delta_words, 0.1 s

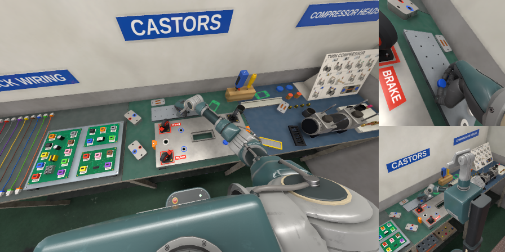R -54 708 503, -2 100 2, -70 -3 71, 13, tips 17 26 106, 18 64 108, 6 43 75, -10 40 66, -21 39 60. Base. Head -10 60. Camera 717, 1 87 49, 100 -1 0

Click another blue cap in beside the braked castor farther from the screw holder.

R down 2 near 1 tipaway 0 close 2t500502500i500498499m500500497r500500497l500500497 E501500
